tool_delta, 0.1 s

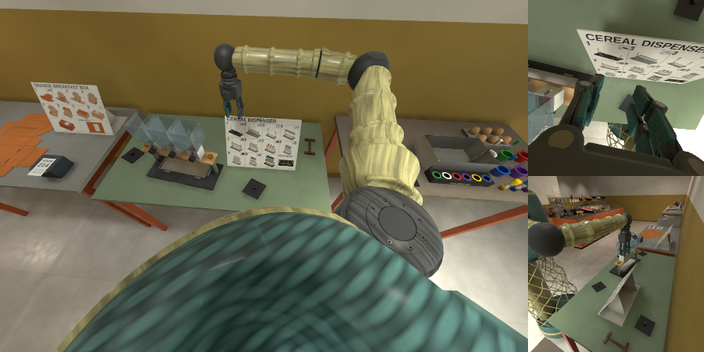R -139 535 702, -1 100 1, 96 1 -27, 46. Base. Head -34 57. Camera 1637, 0 84 54, 100 0 0

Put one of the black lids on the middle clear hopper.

R551537510499500499500 B500500500 E501500
